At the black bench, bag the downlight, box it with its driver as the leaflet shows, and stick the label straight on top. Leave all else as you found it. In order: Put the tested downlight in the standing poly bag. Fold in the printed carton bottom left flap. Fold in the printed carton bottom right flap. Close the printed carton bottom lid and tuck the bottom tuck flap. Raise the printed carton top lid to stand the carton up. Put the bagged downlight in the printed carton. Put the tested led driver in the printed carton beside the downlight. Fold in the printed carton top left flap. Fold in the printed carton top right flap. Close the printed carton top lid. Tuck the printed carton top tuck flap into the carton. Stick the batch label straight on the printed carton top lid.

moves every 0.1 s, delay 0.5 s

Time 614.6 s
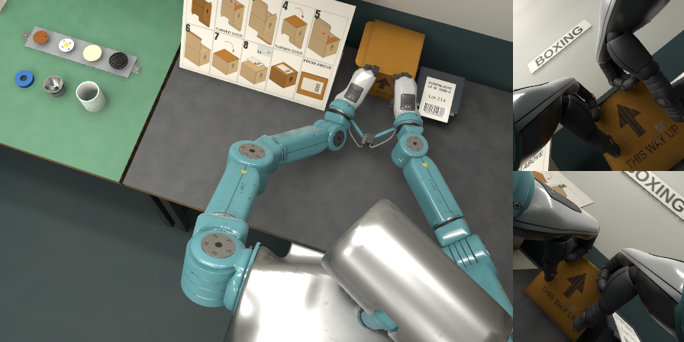C571 R585793408507572570507430571033t515483621i519530588m504532583e604763291 L571791417544547577476588460020t511511623i521472585m511480574e492754339

hold
Rm501507508
Rm499507506
Rm498507505
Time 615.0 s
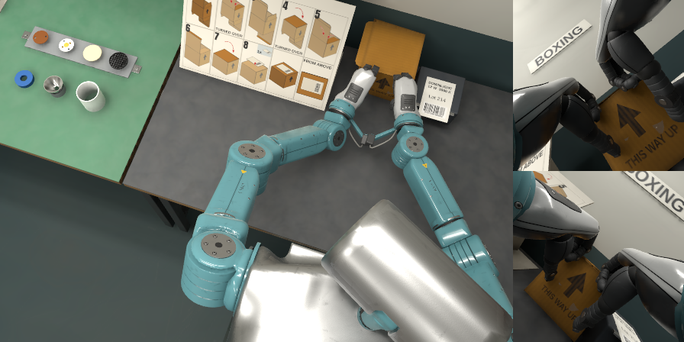C571 R585793408507571570507430571033t515483621i519530588m505532586e604764291 L571791417544547576476588460020t511511623i521472585m511480574e492754338

Rm497507504
hold
Rm498506508
Rm499505510
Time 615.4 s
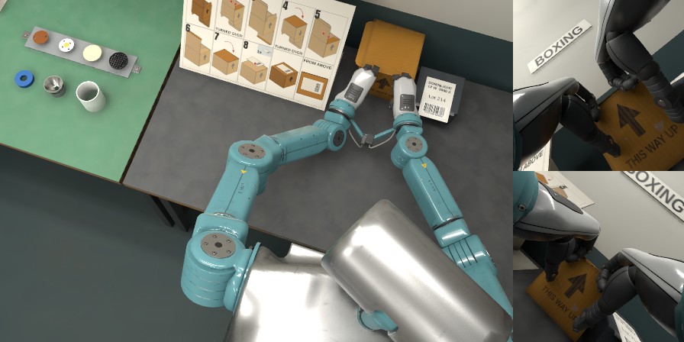C571 R585793408507571570506430571033t515483621i519531588m508532587e604764291 L571791417544547576476588460020t511511623i521472585m511480574e492754338

hold
Rm501506510
Rm501506510
Rm502506510
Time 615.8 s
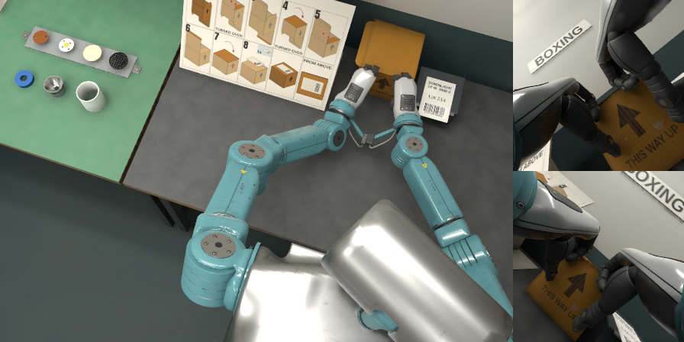C571 R585793408507571570507430571034t515483621i519530588m505534583e604764291 L571791417544547576476588460020t511511623i521472585m511480574e492754339

hold
Rm501506510
Rm500506509
Rm499506508
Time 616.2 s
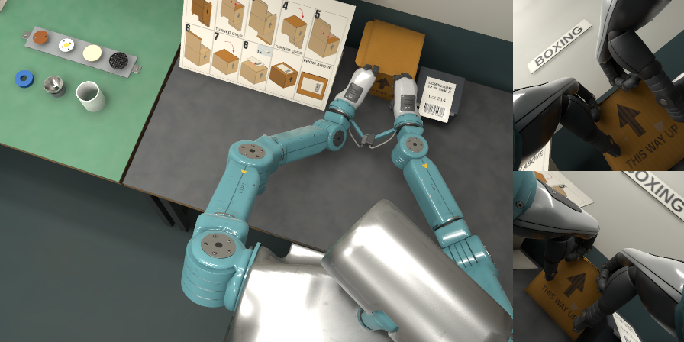C571 R585793408507571570507430571033t515483621i519530588m505533586e604764291 L571791417544547576476588460020t511511623i521472585m511480574e492753339

Rm498506507
Rm497506505
hold
Rm498506504
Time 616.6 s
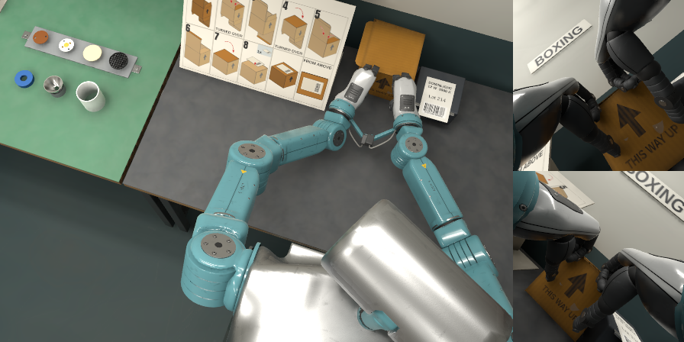C571 R585793408507571570506430571033t515483621i519530588m507532587e604764291 L571791417544547576476588460020t511511623i521472585m511480574e492753339

Rm499506506
Rm501506507
Rm502505510
hold
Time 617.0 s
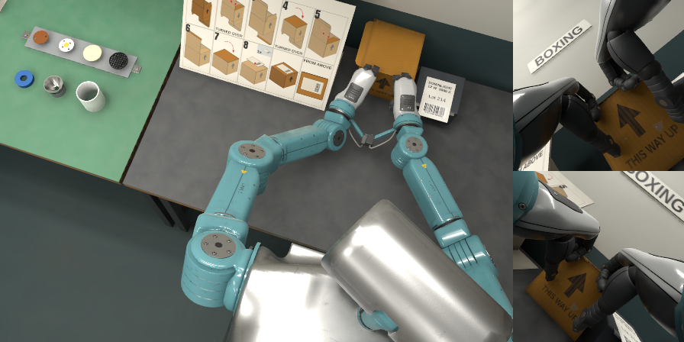C571 R585793408507571570507430571033t515483621i519530588m505533586e604764291 L571791417544547576476588460020t511511623i521472585m511480574e492753339

Rm502506510
Rm501506510
hold
Rm499506510
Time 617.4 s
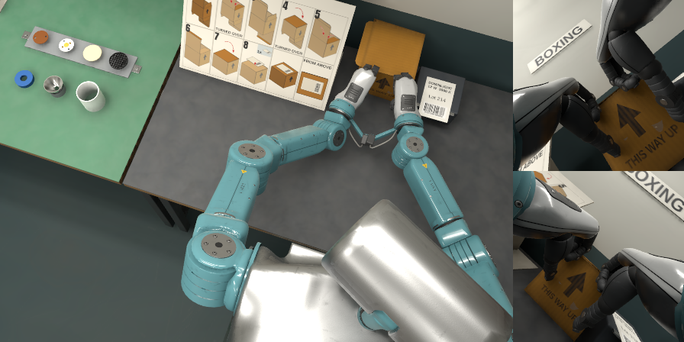C571 R585793408507571570507430571034t515483621i519530588m505533584e604764291 L571791417544547576476588460020t511511623i521472585m511480574e492753339

Rm498506509
Rm497506508
Rm498506507
Rm498506505
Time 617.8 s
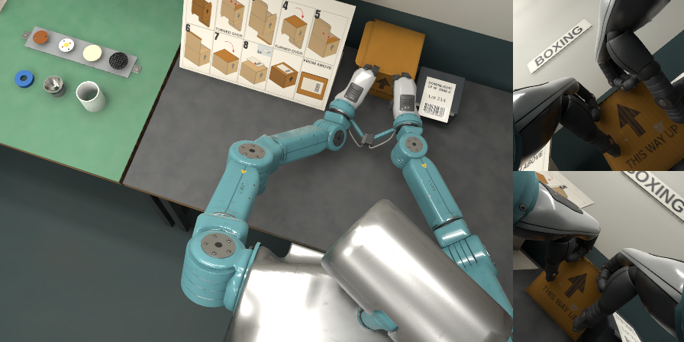C571 R585793408507571570506430571033t515483621i519530588m507533587e604764291 L571791417544547576476588460020t511511623i521472585m511480574e492753338

Rm499507504
Rm500506504
Rm502506506
Rm502505509
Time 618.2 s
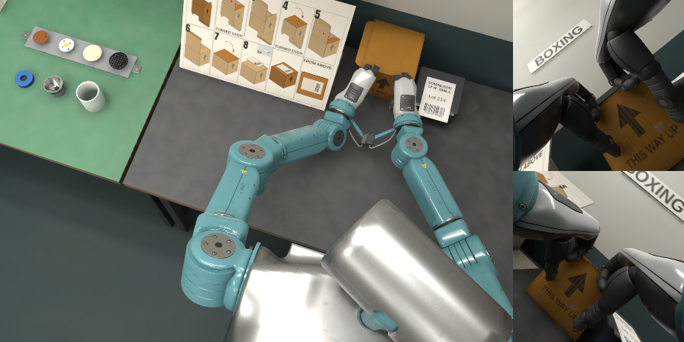C571 R585793408507571570507430571033t515483621i519530588m505532588e604764291 L571791417544547576476588460020t511511623i521472585m511480574e492753339

Rm502505510
Rm501505510
Rm501505510
hold
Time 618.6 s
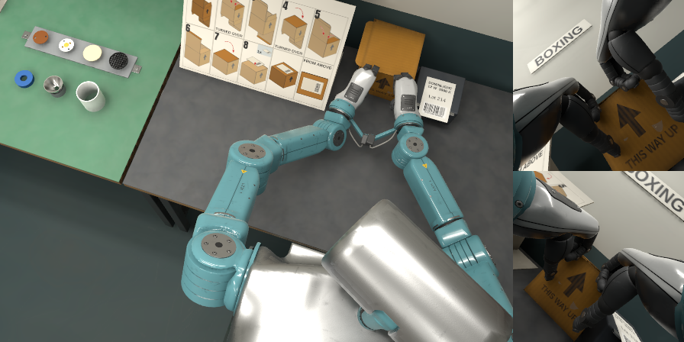C571 R585793408507571570507430571034t515483621i519530588m504534584e604764291 L571791417544547576476588460020t511511623i521472585m511480574e492753339

Rm498505509
hold
Rm497506507
hold
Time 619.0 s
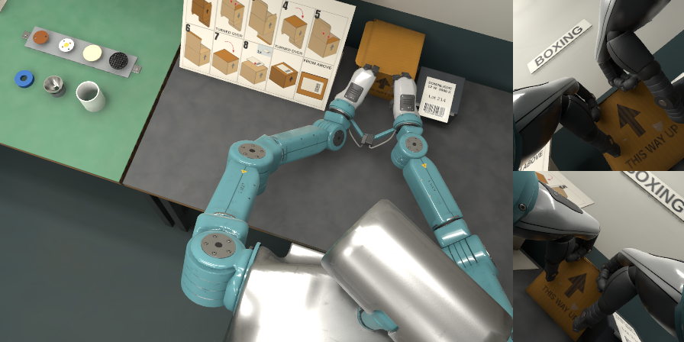C571 R585793408507571570506430571033t515483621i519530588m507533586e604764291 L571791417544547576476588460020t512511623i521472585m511480574e492753339

Rm498506505
Rm499506505
Rm501506505
hold
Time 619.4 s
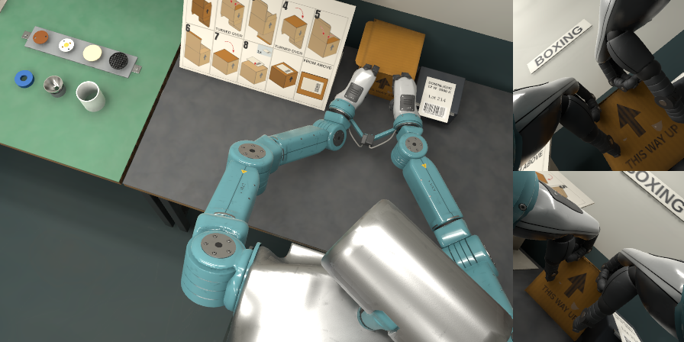C571 R585793408507571570507430571033t515483621i519530588m506532588e604764291 L571791417544547576476588460020t512511623i521472585m511480574e492753339

Rm502506508
Rm502505510
hold
hold
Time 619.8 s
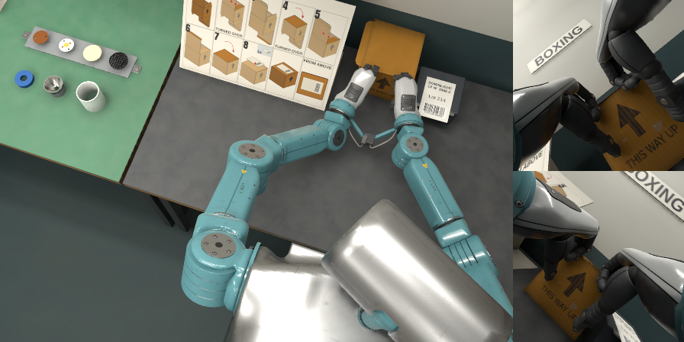C571 R586793408507571570507430571034t515483621i519530588m503533585e604764291 L571791417544547576476588460020t512511623i521472585m511480574e492753339

Rm499506510
hold
Rm497506509
Rm498506507
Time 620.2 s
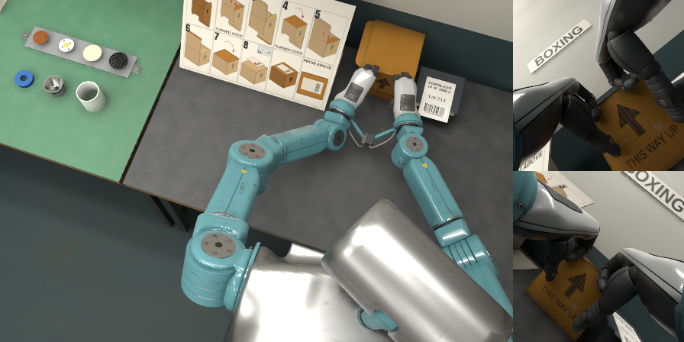C571 R585793408507571570507430571033t515483621i519530588m507533586e604764291 L571791417544547576476588460020t512511623i521472585m511480574e492753339

Rm498506506
Rm499506505
Rm500506504
hold
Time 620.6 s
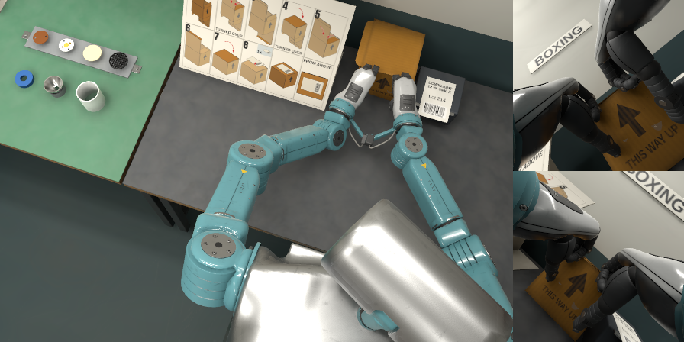C571 R585793408507571570507430571033t515483621i519530588m506533588e604764291 L571791417544547576476588460020t512511623i521472585m511480574e493753339

Rm502505506
Rm502504508
Rm502504509
hold
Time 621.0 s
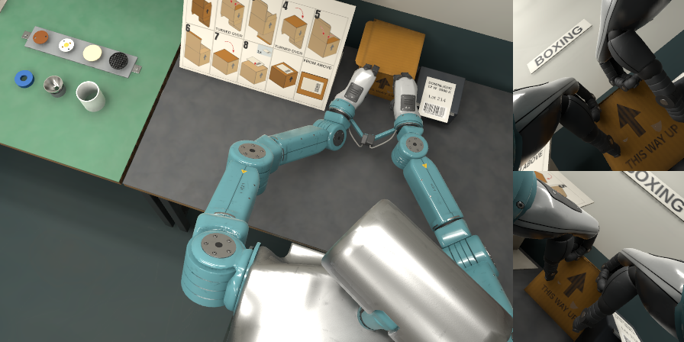C571 R586793408507571570507430571034t515483621i519530588m504533586e604764291 L571791417544547576476588460020t512511623i521472585m511480574e492753339

Rm500504509
Rm499505509
Rm498505509
hold
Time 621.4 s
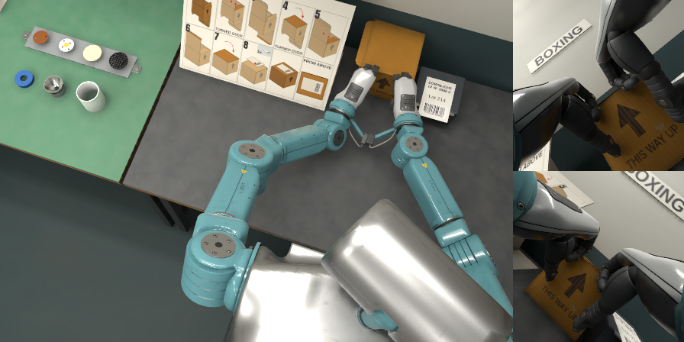C571 R585793408507571570507430571034t515483621i519530588m507533586e604764291 L571791417544547576476588460020t512511623i521472585m511480574e492753339

Rm498506507
Rm498506505
Rm498507504
Rm499507504
